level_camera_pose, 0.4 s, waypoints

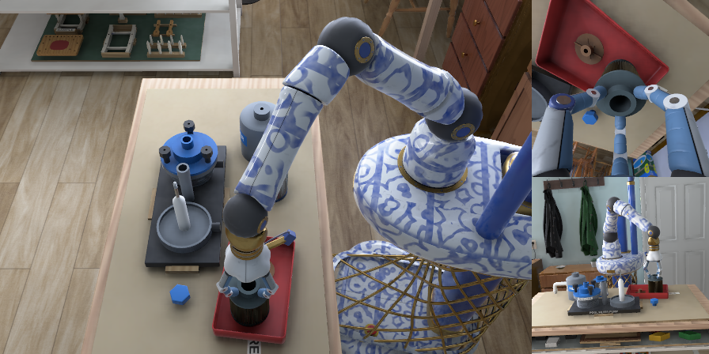R -35 940 465, 0 100 0, -4 0 -100, 46, tips 0 -31 147, 27 15 147, -27 15 146. Base. Camera 1874, 0 78 62, 100 0 0
R491735366500600500496500400046t500500500i500500500m500500500 B500500500

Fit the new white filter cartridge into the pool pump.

R492727369500600500497500400058t500494500i506504500m495503500
